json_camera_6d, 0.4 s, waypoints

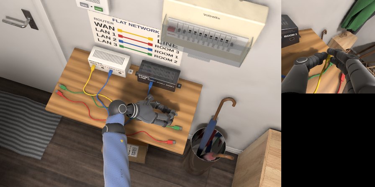R 127 89 1431, 82 10 56, 37 65 -66, 1, tips 0 -13 176, 15 5 176, -15 16 179. Base. Camera 1432, 0 -40 -91
{"arm": {"position": [0.127, 0.089, 1.431], "rotation": [0.432, -0.749, -0.503, 0.367, 0.655, -0.661], "gripper": 0.001, "thumb": [0.000, -0.013, 0.176], "index": [0.015, 0.005, 0.176], "middle": [-0.015, 0.016, 0.179]}, "base": [0.000, 0.000, 0.000]}

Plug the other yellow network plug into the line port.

{"arm": {"position": [0.083, 0.083, 1.413], "rotation": [0.256, -0.857, -0.448, 0.596, 0.505, -0.624], "gripper": 0.000, "thumb": [0.000, -0.002, 0.171], "index": [0.015, 0.001, 0.173], "middle": [-0.015, 0.002, 0.173]}, "base": [0.000, 0.000, 0.000]}
